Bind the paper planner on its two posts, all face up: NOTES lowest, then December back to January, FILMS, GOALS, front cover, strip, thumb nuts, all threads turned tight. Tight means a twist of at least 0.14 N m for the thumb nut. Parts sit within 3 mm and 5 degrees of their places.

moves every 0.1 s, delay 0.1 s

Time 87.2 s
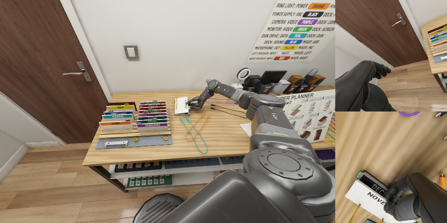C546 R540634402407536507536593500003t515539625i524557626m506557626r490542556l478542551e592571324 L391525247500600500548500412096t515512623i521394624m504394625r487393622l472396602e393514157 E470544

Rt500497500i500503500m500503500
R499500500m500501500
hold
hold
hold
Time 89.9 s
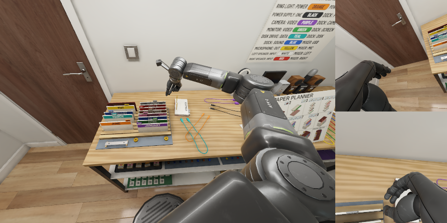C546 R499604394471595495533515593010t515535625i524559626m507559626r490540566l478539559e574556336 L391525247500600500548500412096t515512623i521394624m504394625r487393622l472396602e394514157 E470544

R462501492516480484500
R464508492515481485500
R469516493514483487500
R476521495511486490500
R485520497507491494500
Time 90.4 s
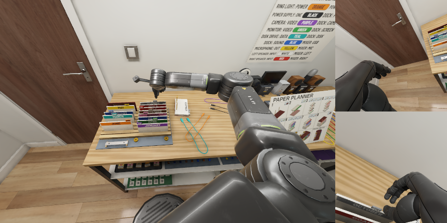C546 R483608391496599515501485599010t515535625i524559626m507559626r490540566l478539559e561558339 L391525247500600500548500412096t515512623i521394624m504394625r487393622l472396602e394514157 E470544

R492515498504495497500
hold
hold
hold
hold
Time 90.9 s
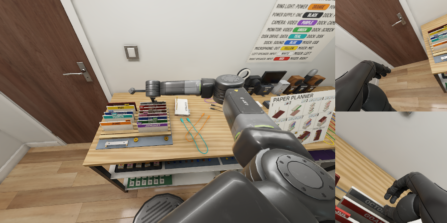C546 R479613391499598520494480598010t515535625i524559626m507559626r490540566l478539559e559560339 L391525247500600500548500412096t515512623i521394624m504394625r487393622l472396602e394514157 E470544

hold
R501500501
R502500501
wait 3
R500505499
R499511499499500499500
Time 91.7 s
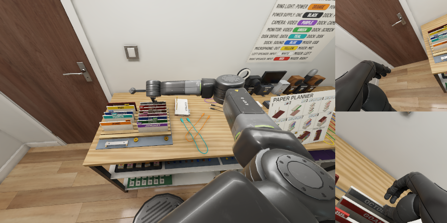C546 R480614391498598520494480598010t515535625i524559626m507559626r490540566l478539559e559560339 L391525247500600500548500412096t515512623i521394624m504394625r487393622l472396602e394514157 E470544

R499513499
R500511500
R501508500
R501507500
hold
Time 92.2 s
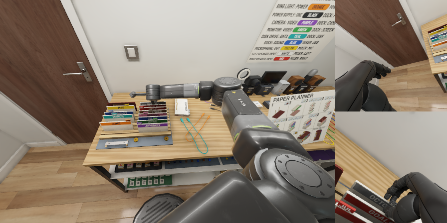C546 R479619390499598519494481598010t515535625i524559626m507559626r490540566l478539559e558562339 L391525247500600500548500412096t515512623i521394624m504394625r487393622l472396602e394514157 E470544

hold
hold
Rt500506500i500494500m500494500
hold
Rt500506500i500494500m500494500
Rt501503499i499498499m500498499
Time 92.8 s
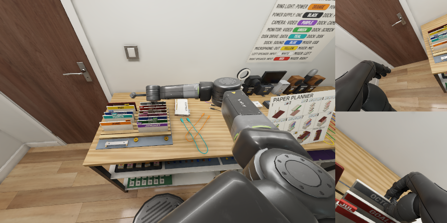C546 R479619390499598519494481598002t515538625i524555626m507555626r490540566l478539559e558563339 L391525247500600500548500412096t515512623i521394624m504394625r487393622l472396602e394514157 E470544

Rt501510496i498495498m499495497r500500499l501501499
Rt502517493i498493496m499493495r500500497l501501497
Rt502518492i498492496m499492495
Rt502518493i498491497m499491496r500500497
Rt502517494r500500497l500500498
Rl500500498
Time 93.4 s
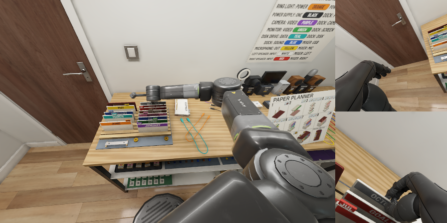C546 R479620390499598519494481598000t514540624i523554626m506554626r490540562l479540556e558563339 L391525247500600500548500412096t515512623i521394624m504394625r487393622l472396602e394514157 E470544

R500494500r500500497l500501498
R500484500
R500468501r500501497l501501498
R501453501
R501443500r500501498l500501498
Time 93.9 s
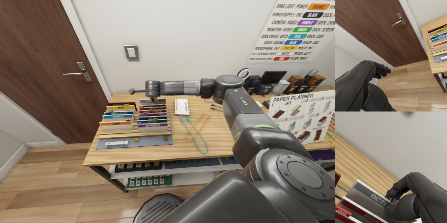C546 R479608391499598519494481598000t514540624i523554626m505554626r490541558l479541553e559558339 L391525247500600500548500412096t515512623i521394624m504394625r487393622l472396602e394514157 E470544

R501439500499501501500
R509447502495504504500
R522462505490510510500m500492496r500501499l500500499
R534479508485515515500
R539489509482518518500
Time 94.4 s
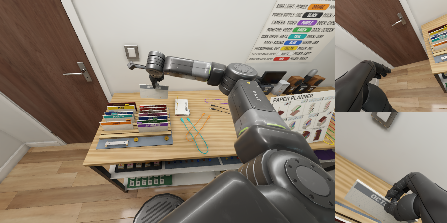C546 R487586392489599508507493599000t514540624i523554626m506554626r490542557l478542551e566549338 L391525247500600500548500412096t515512623i521394624m504394625r487393622l472396602e394514157 E470544

R540495509481519518500t502517493r499501499
R540499508481519518500
R539501508481519518500
R540504508481519518500
R539508507482518518500
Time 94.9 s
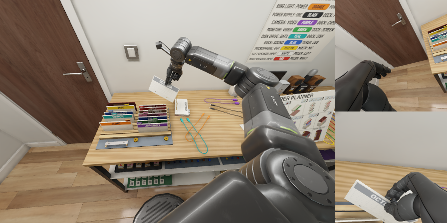C546 R505586394456588486536532588000t514540624i523554626m506554626r489543556l478542551e580552333 L391525247500600500548500412096t515512623i521394624m504394625r487393622l472396602e394514157 E470544

R539510507482518518500
R539512507482518518500
R539514507482518517500
R539517506481519517500
R538518505481519518500
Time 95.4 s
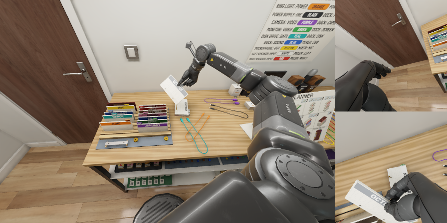C546 R524591397425563481543569558000t514540624i523554626m506554626r489543556l478542551e592556326 L391525247500600500548500412096t515512623i521394624m504394625r487393622l472396602e393514157 E470544

R539521505481519518500
R538523505482518518500
R537529504482518517500
R535535504483518517500
R533541504484516516500
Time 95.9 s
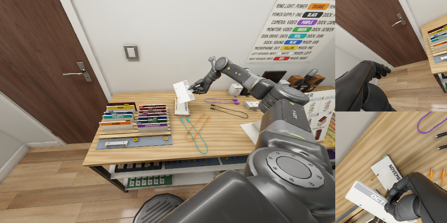C546 R542604400405531494530593520000t514540624i523554626m506554626r489543556l478542551e599562320 L391525247500600500548500412096t515512623i521394624m504394625r487393622l472396602e393514157 E470544

R528545503486514514500e498515499
R520540502489511510500
R514530501493508506500t501517494i499492497
R507517501496504504500
R502507500
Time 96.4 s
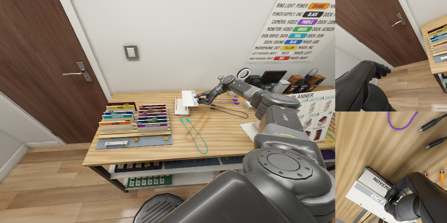C546 R552621401401515507515599499000t514540624i524554626m506554626r489543556l478542551e597568320 L391525247500600500547500412096t515512623i521394624m504394625r487393622l472396602e393514157 E470544

R499500500499501500500
hold
R499499500
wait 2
R498499500
hold
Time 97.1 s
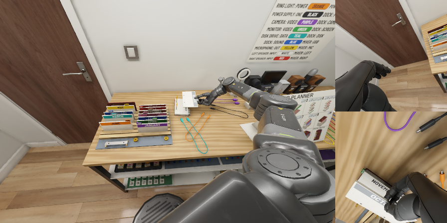C546 R552621401401515508514599498000t514540625i524553626m506554626r489543556l478542551e597568320 L391525247500600500548500412096t515512623i521394624m504394625r487393622l472396602e393514157 E470544

R498499500
hold
hold
R491497502
R483495503
R476494504499500499500
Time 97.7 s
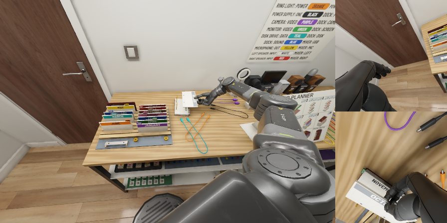C546 R550620401401514508514599498000t514540625i524553626m506554626r489543556l478542551e596568321 L391525247500600500548500412096t515512623i521394624m504394625r487393622l472396602e393514157 E470544

R476496504
R480499502
R488503500
R494504499
R496504499
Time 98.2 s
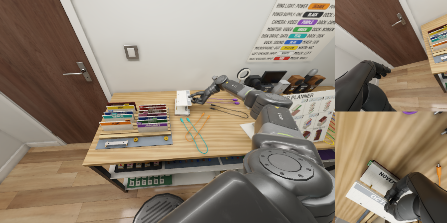C546 R541620403402516508515599498000t514540625i524553626m506554626r489543556l478542551e594569322 L391525247500600500548500412096t515512623i521394624m504394625r487393622l472396602e393514157 E470544

R497503499
R497503500
R497503499
R497503499
R498502499500500498500
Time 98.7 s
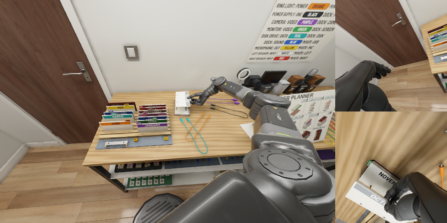C546 R540622402402515508515599497000t514540625i524553626m506554626r489543556l478542551e594570322 L391525247500600500548500412096t515512623i521394624m504394625r487393622l472396602e393514157 E470544

R499501501500500497500
R499501501500500496500
R499502500500500495500
R499502500500500495500
R499501500500500496500
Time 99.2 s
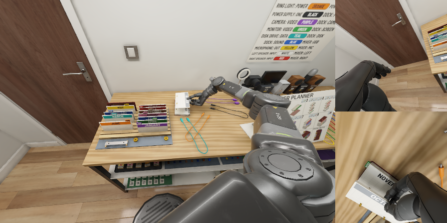C546 R540624402403522508522598497000t514540625i524553626m506554626r489543556l478542551e594569323 L391525247500600500548500412096t515512623i521394624m504394625r487393622l472396602e393514157 E470544

hold
hold
hold
R500505500500500498500
R499510500500500496500
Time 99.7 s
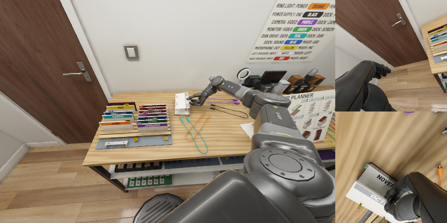C546 R540624402403524508524597497000t514540625i524553626m506554626r489543556l478542551e593569323 L391525247500600500548500412096t515512623i521394624m504394625r487393622l472396602e393514157 E470544

R498514501500500494500
R498515501500500493500
R499513500500500494500
R499511500500500495500
R499506500500500497500
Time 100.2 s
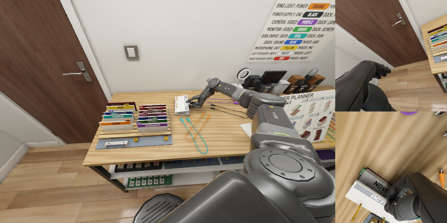C546 R540632402406534508534594497000t514540625i524553626m506554626r489543556l478542551e591570324 L391525247500600500548500412096t515512623i521394624m504394625r487393622l472396602e393514157 E470544

hold
hold
R500499500
hold
hold
R501499500
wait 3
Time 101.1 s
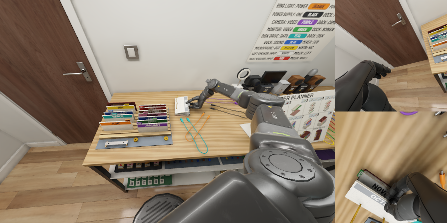C546 R540633402407535508535594497000t514539625i524553626m506554626r489543556l478542551e591570324 L391525247500600500548500412096t515512623i521394624m504394625r487393622l472396602e393514157 E470544

Rt500509497i499496498m500496498
Rt501500500i500499500m500499500
Rt500499500i500501500m500501500
Rt500499500i500502500m500502500
Rt500499500i500503500m500503500
Rt500498500i500503500m500503500
Rt500497500i500504500m500503500r500500503l501498502
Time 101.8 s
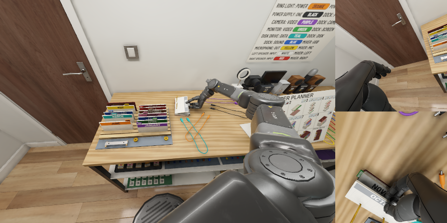C546 R540633402407535508535594497006t514537625i524557626m506557626r489543556l478542551e591570324 L391525247500600500548500412096t515512623i521394624m504394625r487393622l472396602e393514157 E470544

Rr500499504l501497503
Ri500501499m500501499r500498507l501498505
hold
Rr500501503
Rt501500499r500500502l500500502
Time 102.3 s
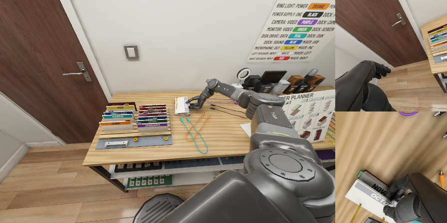C546 R540633402407535508535594497010t514535625i524559625m506559625r490541563l479539556e591570324 L391525247500600500548500412096t515512623i521394624m504394625r487393622l472396602e393514157 E470544

R503499500r500500502
R511498499l500500502
R517495498
R519491498501498499500r500499501l501500502
R510479496504495496500
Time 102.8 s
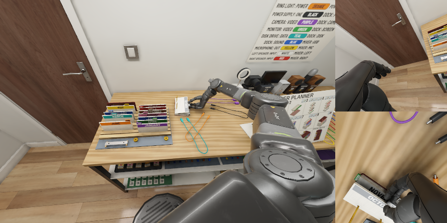C546 R546631402407536507536593498010t515535624i524559625m506559625r490541565l478539559e593569323 L391525247500600500548500412096t515512623i521394624m504394625r487393622l472396602e393514157 E470544

R494462493507491493500
R479450490511487489500
R470448488513483487500
R466455487515481485500
R464467486515480485500
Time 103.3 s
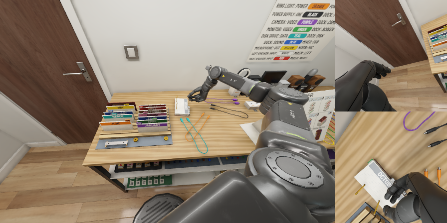C546 R537610396416553494550583525010t515535624i524559625m506559625r490540566l479539560e598560321 L391525247500600500548500412096t515512623i521394624m504394625r487393622l472396602e393514157 E470544

R464478485516480485500
R463486485516480484500e491491508
R463492485516480484500
R462494484516479484500
R463497484516479484500
